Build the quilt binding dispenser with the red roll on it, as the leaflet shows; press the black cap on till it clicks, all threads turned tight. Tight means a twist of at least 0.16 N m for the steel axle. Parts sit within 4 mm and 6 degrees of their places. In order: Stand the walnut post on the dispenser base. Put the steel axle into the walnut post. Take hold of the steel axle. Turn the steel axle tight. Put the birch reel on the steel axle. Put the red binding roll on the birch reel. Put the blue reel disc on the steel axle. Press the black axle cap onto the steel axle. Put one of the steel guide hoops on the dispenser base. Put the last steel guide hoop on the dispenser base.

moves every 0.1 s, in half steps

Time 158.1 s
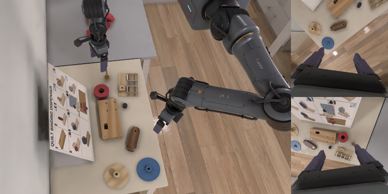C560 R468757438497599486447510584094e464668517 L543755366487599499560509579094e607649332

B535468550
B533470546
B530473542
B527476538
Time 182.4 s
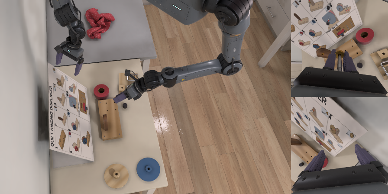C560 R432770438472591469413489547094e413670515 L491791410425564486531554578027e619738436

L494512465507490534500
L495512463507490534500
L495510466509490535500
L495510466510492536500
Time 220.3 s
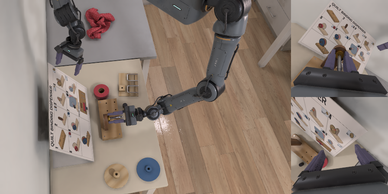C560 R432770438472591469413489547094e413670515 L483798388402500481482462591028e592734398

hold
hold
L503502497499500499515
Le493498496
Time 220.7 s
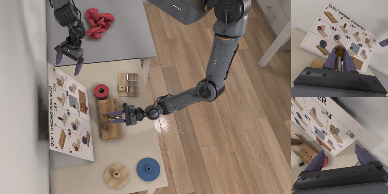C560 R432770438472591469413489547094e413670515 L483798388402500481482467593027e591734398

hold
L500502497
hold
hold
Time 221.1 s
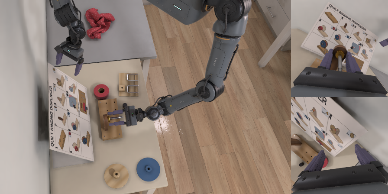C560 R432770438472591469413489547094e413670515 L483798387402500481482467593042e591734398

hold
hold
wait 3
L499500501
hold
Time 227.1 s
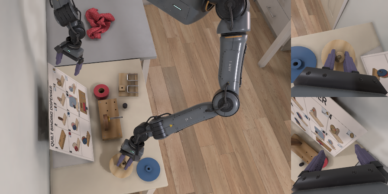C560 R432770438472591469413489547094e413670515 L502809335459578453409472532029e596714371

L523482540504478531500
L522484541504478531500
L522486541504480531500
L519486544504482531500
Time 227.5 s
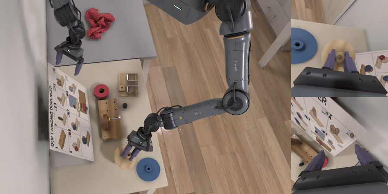C560 R432770438472591469413489547094e413670515 L507805344450570448415451516029e608716374

L519486544506482532500e532510518
L518488546506482532500e526512518
L517488544507482534500
L514490547509484532500
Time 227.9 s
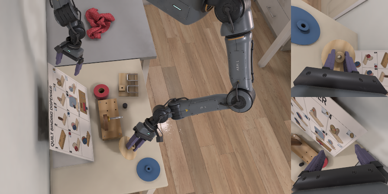C560 R432770438472591469413489547094e413671515 L511803354441559445428430502029e614718379

L513490549509486532500
L511492548509486532500
L510492549510486533500
L508492551510488533500
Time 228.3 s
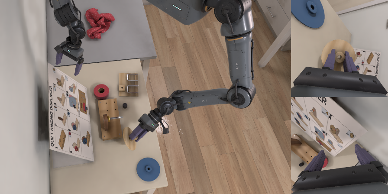C560 R432770438472591469413489547094e413670515 L514801365434548442448415489029e618723386

L504494552512488535500
L503496551512488535500
L497496551513490533500
L496496550513492533500
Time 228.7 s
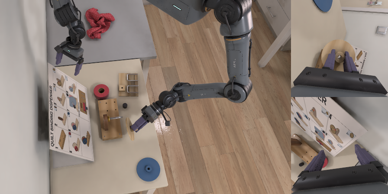C560 R432770438472591469413489547094e413670515 L514799376428536441473407477029e618729395

L491496551513494533500
L489496552513494533500
L483498546514494532500
L478500539511496529500e472522537
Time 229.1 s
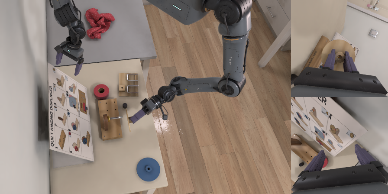C560 R432770438472591469413489547094e413670515 L511799387423523440498406467029e616734405

L479500529510498522500
L482498517508498515500
L490498505
L496500502500500503500
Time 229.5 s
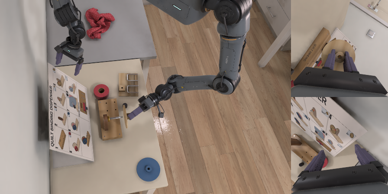C560 R432770438472591469413489547094e413671515 L507799390422518440507407463029e611737410

hold
hold
L493500499
L484500497501500499500
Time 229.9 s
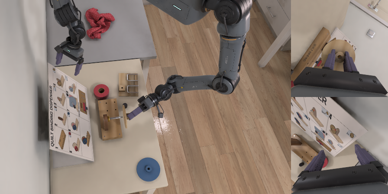C560 R432770438472591469413489547094e413670515 L506799390422518440507407463029e611737410

L481500497
L484498497
L486500498
L484500497
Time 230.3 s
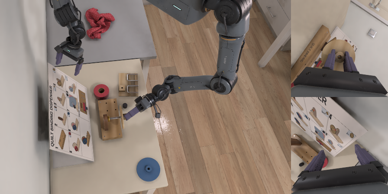C560 R432770438472591469413489547094e413671515 L503799389422518440507408462029e608737410

L478500494
L471500493
L463500493
L460500494
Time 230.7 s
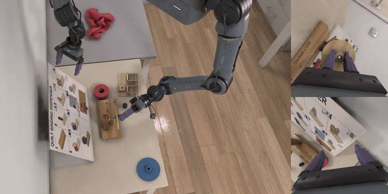C560 R432770438472591469413489547094e413671515 L496799388422518440507408462029e604738410

L461500492
L466500493
L474500496
L481500497
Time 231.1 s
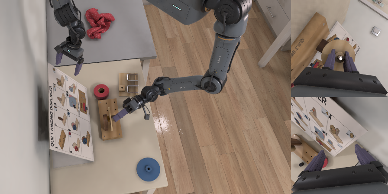C560 R432770438472591469413489547094e413671515 L489799387422518440507408462029e598739411

L490500496
hold
hold
L497502500500500500519
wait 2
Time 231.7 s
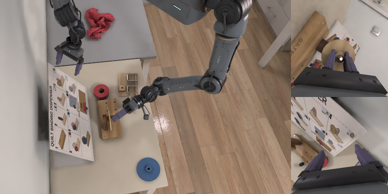C560 R432770438472591469413489547094e413671515 L489799386422518440507408463029e597739411

hold
L499500499
hold
hold
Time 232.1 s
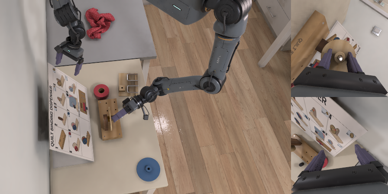C560 R432770438472591469413489547094e413671515 L488799386422518440507408462048e597739411

hold
L513492512505502497500
L525484523511504494500
L529480531518508489500e550480462
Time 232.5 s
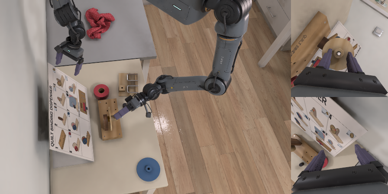C560 R432770438472591469413489547094e413670515 L492797390421525443503410457048e602738409

L521474540522512485500
L514472547526512483500
L510476555527512482540
L502480561527512482540
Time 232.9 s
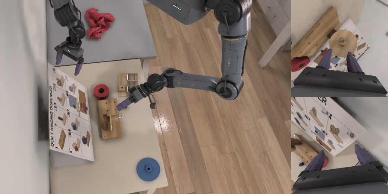C560 R432770438472591469413489547094e413670515 L495791401422545457487421440048e612733401

L495484563527512482540
L486494563529510480540
L481504561527510479540
L473514559527510479540
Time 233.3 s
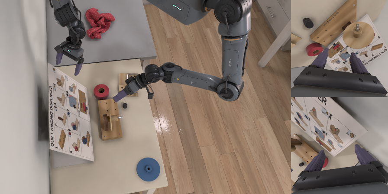C560 R432770438472591469413489547094e413670515 L491791415427564475471438427076e612732399

L469520555529510480500e467506498
L467526551527510479500e462508503
L467530546526508477500e460514515
L466536544527508479500
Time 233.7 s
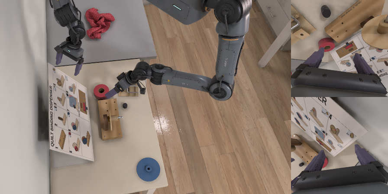C560 R432770438472591469413489547094e413670515 L484797426438578494458460419094e604735401

L464538540529508477500
L466540534527508476500
L468540533524508476500
L470540530524508476500
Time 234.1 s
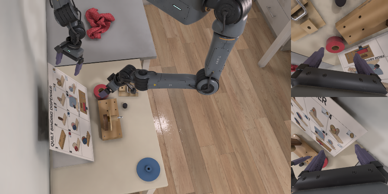C560 R432770438472591469413489547094e413670515 L476806433452587513448484416094e590739409

L473538527523508478500
L480530519518506483500
L487522515512504489500
L495512506505502494500
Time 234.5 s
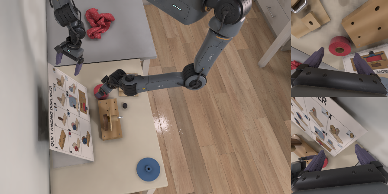C560 R432770438472591469413489547094e413670515 L472812437463589525444500417094e576739415

L497502500
L500500500
hold
L499502501
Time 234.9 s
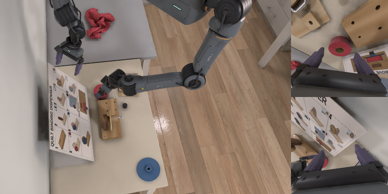C560 R432770438472591469413489547094e413670515 L472812437463590525444500417094e575738415

L493516505
L486532509
L482538511
L484536509
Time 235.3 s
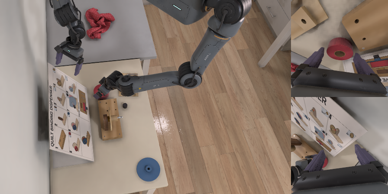C560 R432770438472591469413489547094e413670515 L469819439463590525444500417094e572738416

L488530508
L492522506
L496512504
hold
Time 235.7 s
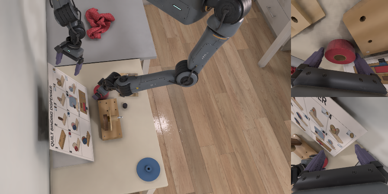C560 R432770438472591469413489547094e413670515 L468823440463590525444500417094e568737417

hold
L501500499500500500460
L501500499500500500460
L500500500500500500460
hold
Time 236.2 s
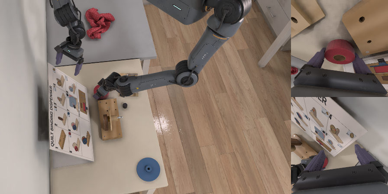C560 R432770438472591469413489547094e413670515 L468823440463590525444500417083e568737417

L500500500500500500490
L500500500500500500490
L500500500500500500490
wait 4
L501484501499506504500
L503466500495512509500
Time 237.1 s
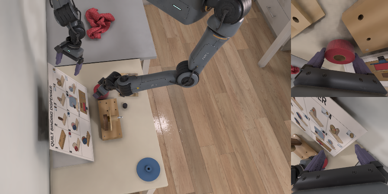C560 R432770438472591469413489547094e413670515 L468820440462589525442498419083e569737416

L507460495491518516500
L510460495490524520500
L517460493487526521500
L521460489486526522500
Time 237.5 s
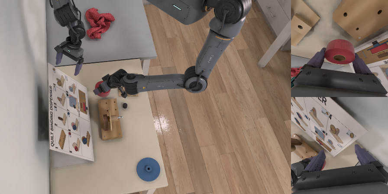C560 R432770438472591469413489547094e413670515 L471811439453585524430481431083e577738410

L526464486484526524500
L530468484484526524500
L532474483483524525500
L534478480481524524500
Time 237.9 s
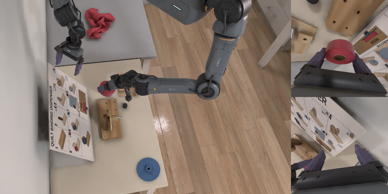C560 R432770438472591469413489547094e413670515 L478805435443579523424460449083e590736402

L536480478481524524500
L534482477481522524500
L536486475480522522500
L536490475478522521500
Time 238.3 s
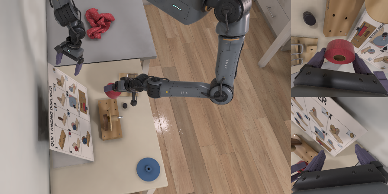C560 R432770438472591469413489547094e413670515 L486801430434572523425441471083e602732394

L535490473477520522500
L534492471477520522500
L535494470477520522500
L532494467476518524500
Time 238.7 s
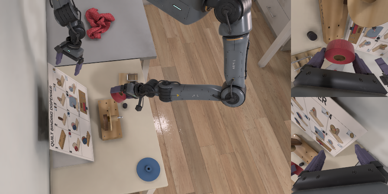C560 R432770438472591469413489547094e413670515 L493799423426564521434425494083e612727389

L534496468474518523500
L532498467474518523500
L529498464474516523500
L528500463473514521500
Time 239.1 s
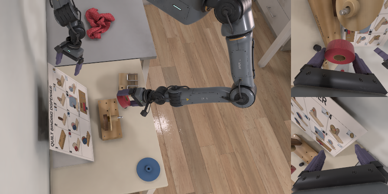C560 R432770438472591469413489547094e413670515 L500798416418555519448416518083e620722386

L525500463473514521500
L525502460473514521500
L522502458471514520500
L519502458471512520500
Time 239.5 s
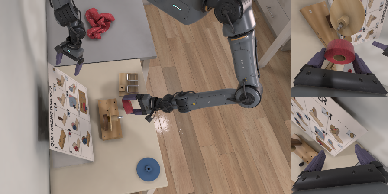C560 R432770438472591469413489547094e413670515 L505799407413546517464416542083e624719385

L513502455470510521500
L510504456470510521500
L503502455470510519500
L496502459473508516500
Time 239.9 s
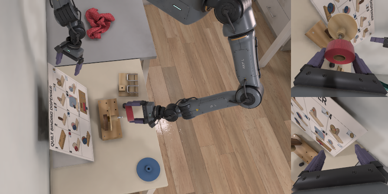C560 R432770438472591469413489547094e413670515 L507799397408536515480424562083e624718384

L491500468479506514500
L489500479486504509500
L494500489493500505500
L497500497
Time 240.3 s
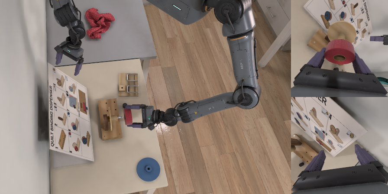C560 R432770438472591469413489547094e413670515 L505799393406532514486429569083e622719384

L501502501500500500500
L500500500
L497500500
L490500499499500501500
L483500498
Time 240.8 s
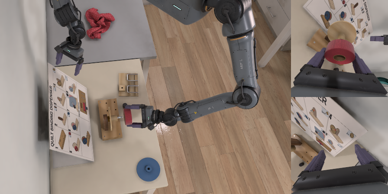C560 R432770438472591469413489547094e413670515 L505800393406531514487429569083e621720384

L481500497
L483498495
L483498495
L478500494
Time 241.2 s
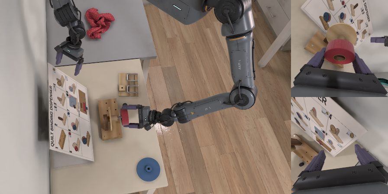C560 R432770438472591469413489547094e413670515 L501799392406531514487429570083e618721384

L470500495
L463500493
L459500492
L460500491
